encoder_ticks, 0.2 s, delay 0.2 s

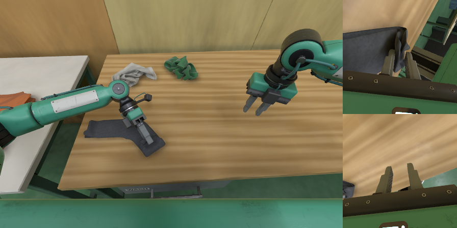R joints 99 65 -92 128 -81 88 -99, 445 -269 951, 0 8 -100, -32 -94 -8, 30. L joints 63 43 -80 108 124 -79 5, 394 83 835, -65 -50 -57, -45 -36 82, 21. Torso joints 552. Base. Head 0 52. Camera 129 -1 1336, 61 0 -79, 0 -100 0
3179,2790,997,3500,1127,3051,921,30,2768,2541,1137,3276,3458,1145,2103,21,552,0,0,2048,2047,2640

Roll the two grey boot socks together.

3179,2790,997,3500,1127,3051,921,30,2784,2548,1144,3263,3456,1123,2099,21,552,0,0,2048,2046,2640
